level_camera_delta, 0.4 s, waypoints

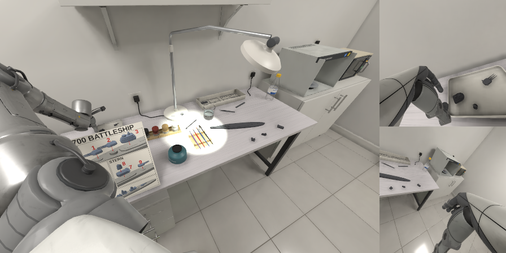R 560 274 197, 0 100 0, 57 0 82, 104, tips 9 -10 133, 25 112 135, 7 113 135, -11 113 131. L -583 589 643, 0 100 0, 76 0 -65, 15, tips 16 -29 122, 17 -73 124, 7 -47 80, -11 -43 71. Base. Head 34 41. Camera 631, 0 66 75, 100 0 0

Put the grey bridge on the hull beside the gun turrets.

R500500500500500500500 L515505515501502501500t500500500i500500500m500500500r500500500 B500500500
